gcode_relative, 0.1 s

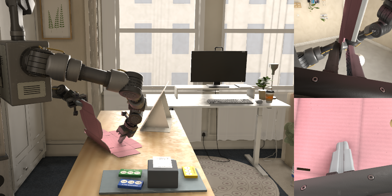R 521 -119 19, -11 57 -81, 98 20 0, 0. L 371 25 224, -7 -100 0, 97 -7 22, 14. Base. Camera -328 -1518 603, 58 79 -20, 80 -59 0

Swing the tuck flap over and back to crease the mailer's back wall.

T2 G91 G1 X19.5 Y-1.3 Z1.2 A0.2 B4.6 C-0.3 S0.1
